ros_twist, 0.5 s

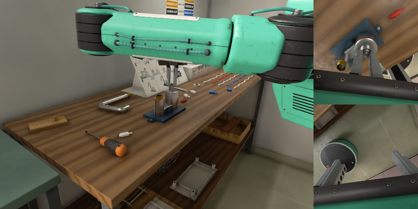R 442 -520 326, 0 0 -100, 0 -100 0, 110. L 525 213 127, 1 -1 -100, -42 -91 1, 14. Base. Camera -168 676 351, 81 -46 -36, -49 -87 1

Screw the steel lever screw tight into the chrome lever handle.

right_twist: {linear: {x: 0.000, y: 0.000, z: 0.000}, angular: {x: 0.00, y: 0.00, z: 0.00}}
right_gripper: {position: 0.110}
left_twist: {linear: {x: -0.001, y: 0.000, z: 0.000}, angular: {x: -0.01, y: 0.03, z: 2.22}}
left_gripper: {position: 0.014}
cmd_vel: {linear: {x: 0.000, y: 0.000}, angular: {z: 0.000}}
